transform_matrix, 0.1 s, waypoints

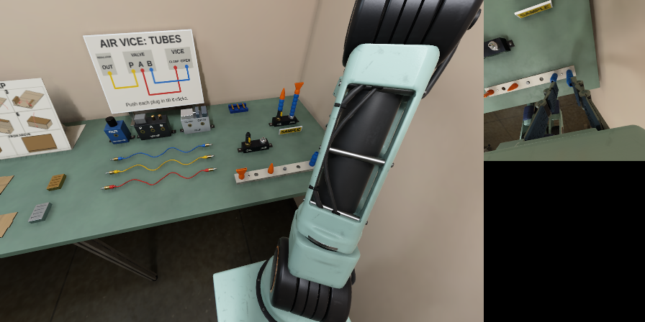R 429 -325 181, 0 1 -100, 0 -100 -1, 34. Base. Camera -4 117 598, 65 -15 -75, -23 -97 0
matrix: 1.000 0.002 0.003 0.429 0.002 -1.000 0.013 -0.325 0.003 -0.013 -1.000 0.181; gripper: 0.034
base: 0.000 0.000 0.000

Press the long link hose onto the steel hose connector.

matrix: 1.000 0.002 0.001 0.421 0.002 -1.000 0.009 -0.341 0.001 -0.009 -1.000 0.180
